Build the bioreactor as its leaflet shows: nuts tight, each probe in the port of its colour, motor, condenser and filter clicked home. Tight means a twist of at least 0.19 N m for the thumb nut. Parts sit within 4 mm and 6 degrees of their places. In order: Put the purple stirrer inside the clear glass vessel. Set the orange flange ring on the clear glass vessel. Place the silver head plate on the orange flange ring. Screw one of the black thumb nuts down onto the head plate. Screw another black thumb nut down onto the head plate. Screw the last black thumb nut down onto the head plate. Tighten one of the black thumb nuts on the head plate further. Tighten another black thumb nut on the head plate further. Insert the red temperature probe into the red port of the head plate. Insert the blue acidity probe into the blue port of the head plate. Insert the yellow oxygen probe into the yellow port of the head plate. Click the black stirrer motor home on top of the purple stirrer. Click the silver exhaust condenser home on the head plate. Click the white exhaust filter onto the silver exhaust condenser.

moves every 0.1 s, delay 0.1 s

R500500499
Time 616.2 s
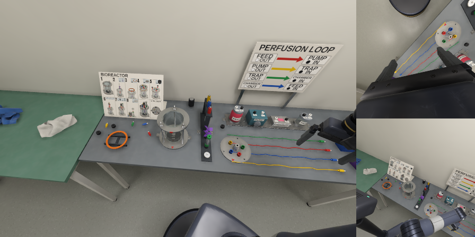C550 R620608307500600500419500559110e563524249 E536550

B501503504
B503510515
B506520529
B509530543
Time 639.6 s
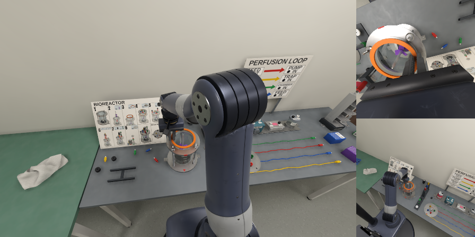C544 R492640363500600500401500488009e520532298 E493544

R500507500
hold
hold
hold
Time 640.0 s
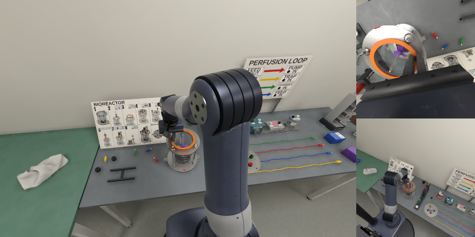C544 R492642363500600500401500488009e519533300 E493544

R501500499500500500512
hold
hold
hold
hold
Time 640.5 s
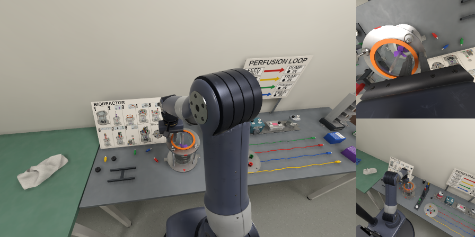C544 R492642363500600500401500488021e519533300 E493544

hold
R502488499500501500533
R505476499
R515469500
R526470500500502500500
R538478499500503500500
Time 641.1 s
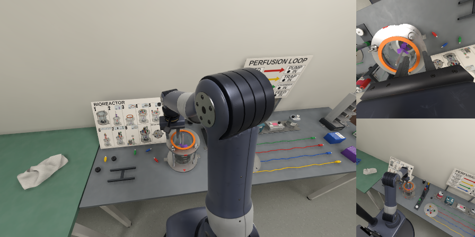C544 R495634363500600500401500489042e522531296 E493544

R547489499500504500500
R552499499500505500500
R552505499500504500500
R551510499500504500500
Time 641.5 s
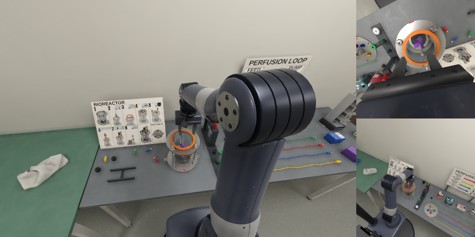C544 R513628363499600500400499495054e529528290 E493544

R551513500500505499500
R550515500500505499500
R549516500500504499500
R548518499500504500500
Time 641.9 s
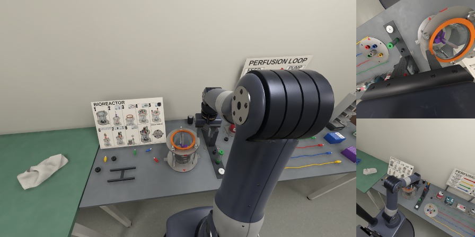C544 R536634363499600500400499502054e535528291 E493544

R548520500500504500500
R548521500500505499500
R547522500500505499500
R546523500501504499500
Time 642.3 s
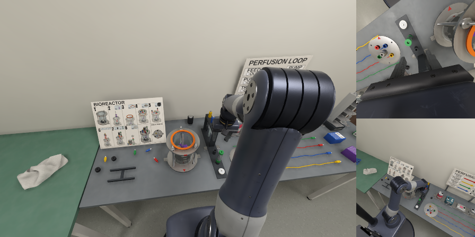C544 R556642362499600499400499508054e542531298 E493544

R545524500501504499500
R545525499500504499500
R545527499500505500500
R543528500500505500500
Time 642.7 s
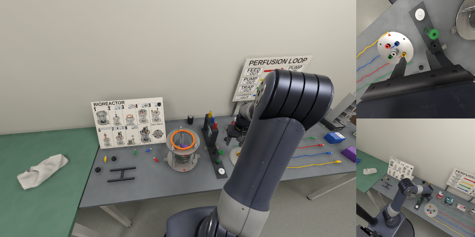C544 R577653362500600500401500514054e552536306 E493544

R541528500500504499500
R535528500500503499500
R529526499
R520521499500501500500
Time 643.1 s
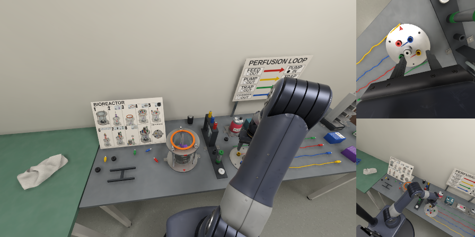C544 R594666362499600500402499521054e564544313 E493544

R512516500
R505511500
R501506499
R500502499501501499500
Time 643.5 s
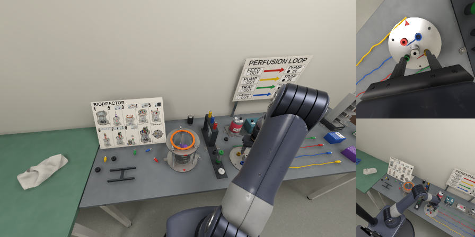C544 R600674362499600499402499521054e569550317 E493544

hold
R500499500500500500500
hold
hold
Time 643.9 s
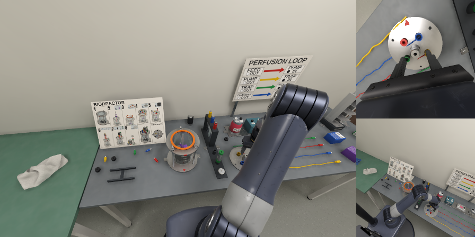C544 R601674362500600500402500522054e570550317 E493544

hold
hold
R499500499
R498500499
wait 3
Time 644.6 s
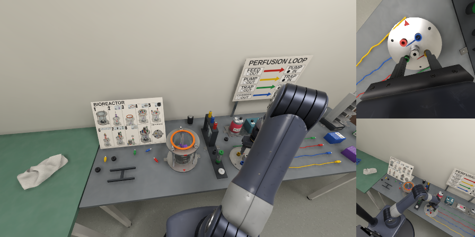C544 R600674362500600500402500522054e569550317 E493544

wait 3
R500509499
R501518499
R501519498
R501514499
R500508499
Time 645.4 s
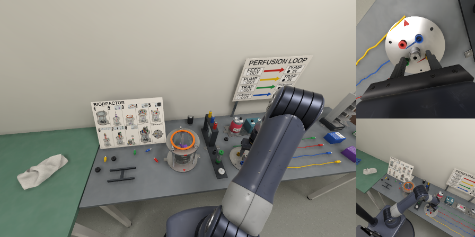C544 R600681361499600500402500522054e572554321 E493544

hold
hold
R500499499500500499460
R500499499500500499460
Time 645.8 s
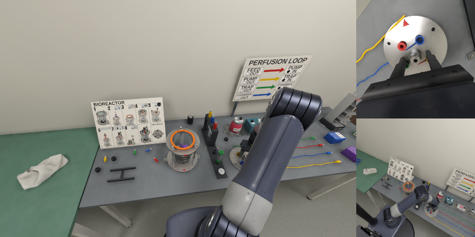C544 R600682362500600500402500522054e572555321 E493544

R499500499500500500460
R499500500500499500460
hold
hold
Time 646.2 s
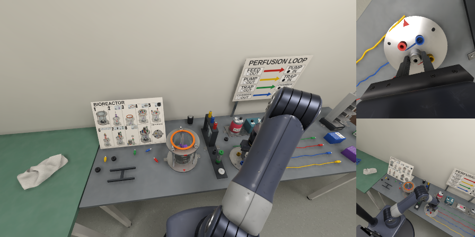C544 R601682361500600500402500522033e572554321 E493544

R500500499500500500500
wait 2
R500488499
R500476499
R500471501
R500472500
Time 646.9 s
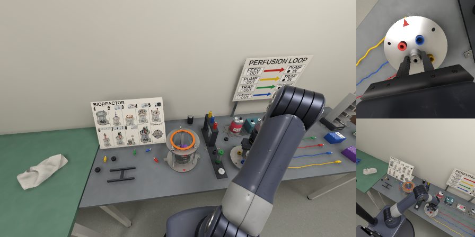C544 R600677361500600499402500522033e571552319 E493544

R500481500
hold
hold
hold
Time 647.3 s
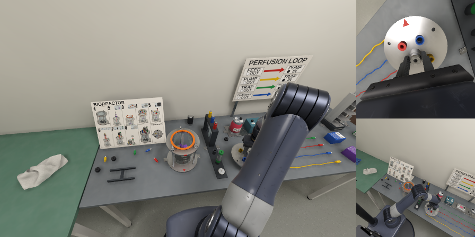C544 R600673361500600500402500522033e569549316 E493544

hold
R498483499
R495469499500499500500
R487457499501498500500
R478453499501496500500
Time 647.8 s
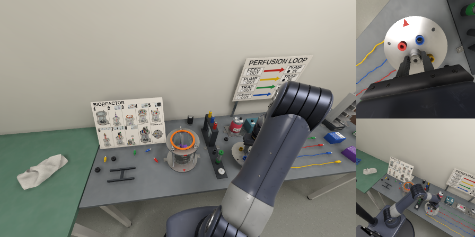C544 R600667361500600499402500521033e567546314 E493544

R469453500500495500500
R463455500500495500500
R459460500500495500500
R456463500500495500500
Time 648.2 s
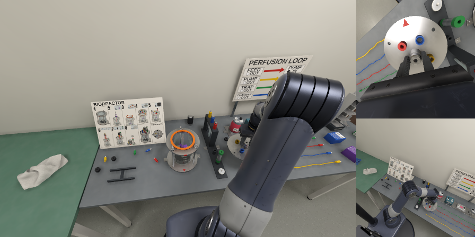C544 R587649362500600500401500515033e555536304 E493544

R454467500500495500500
R452469501500495500500
R451472501500495500500
R450473501500494500500
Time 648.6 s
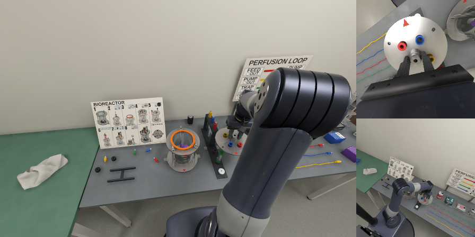C544 R568635362500600500400500507033e544530295 E493544

R448475500501494500500
R448477501501495500500
R448480501500495500500
R447482502500495501500
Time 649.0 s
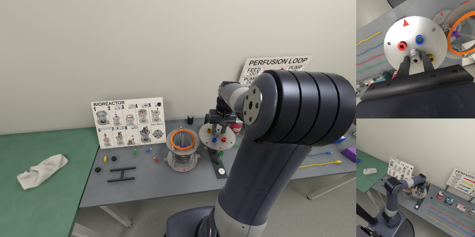C544 R545626363501600500400501499033e537527288 E493544

R446485501500495501500
R447487501500495500500
R449492501500495500500
R456498501500496500500
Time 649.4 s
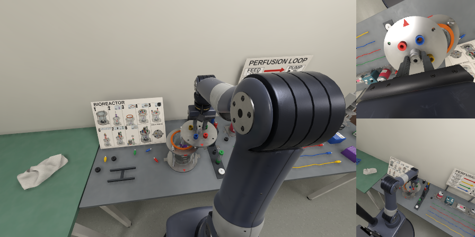C544 R522620364501600500400501491033e531527286 E493544

R468502501
R479505501500499501500
R491505500
R498503500
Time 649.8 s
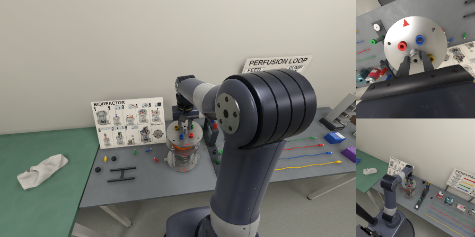C544 R507623364500600500401500487033e527528290 E493544

R500499499
hold
hold
hold
